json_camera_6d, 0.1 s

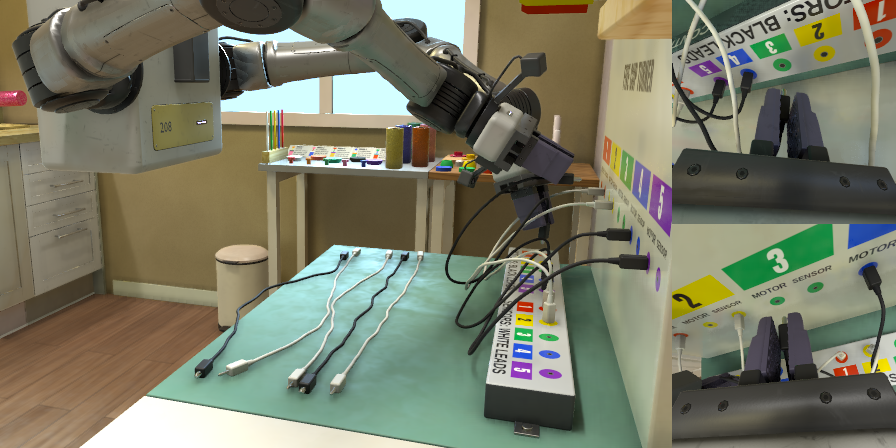R 286 -76 817, 84 52 -14, -37 37 -85, 11. L 311 -6 979, 23 97 -8, 79 -13 61, 11. Base. Camera 323, 1 -98 -22
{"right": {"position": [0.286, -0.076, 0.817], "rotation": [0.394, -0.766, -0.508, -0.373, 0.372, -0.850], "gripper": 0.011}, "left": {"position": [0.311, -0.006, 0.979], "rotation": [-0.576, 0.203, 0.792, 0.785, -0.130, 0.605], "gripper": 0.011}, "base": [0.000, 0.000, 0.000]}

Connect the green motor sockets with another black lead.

{"right": {"position": [0.305, -0.057, 0.829], "rotation": [0.408, -0.771, -0.489, -0.298, 0.394, -0.869], "gripper": 0.000}, "left": {"position": [0.315, 0.019, 0.976], "rotation": [-0.562, 0.250, 0.788, 0.787, -0.132, 0.603], "gripper": 0.000}, "base": [0.000, 0.000, 0.000]}
